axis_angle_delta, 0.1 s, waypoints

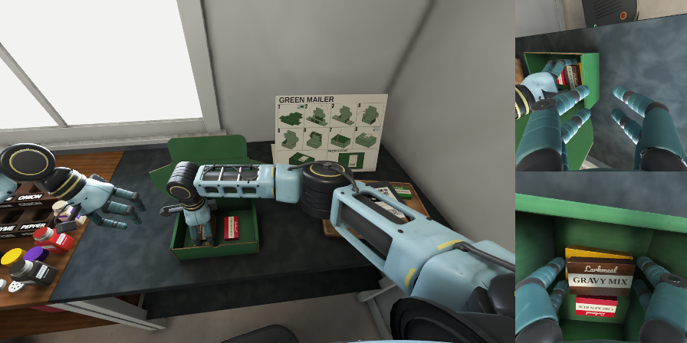R 459 64 41, 0 0 -100, 100 -4 0, 93, tips 18 -55 131, 19 55 131, -19 54 132, -19 -56 131. L 465 224 161, -7 -42 -90, 16 89 -43, 30, tips 18 23 131, 19 -23 131, -19 -23 131, -19 23 131. Base. Head -15 47. Camera 131 -19 611, 66 -18 -73, -26 -97 0

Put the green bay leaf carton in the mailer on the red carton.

right position: 0.0 -0.2 2.8; gripper: 9.5; thumb: 0.0 0.0 0.0; index: 0.0 0.0 0.0; middle: 0.0 0.1 0.0; ring: 0.0 0.1 0.0
left position: 0.0 0.0 0.0; rotation: 0.61 -0.69 0.39 0.5; gripper: 3.1; thumb: 0.0 0.1 0.1; index: 0.0 -0.1 0.1; middle: 0.0 0.0 0.0; ring: 0.0 0.0 0.0
base: 0.0 0.0 0.0
head: 0.5 0.0
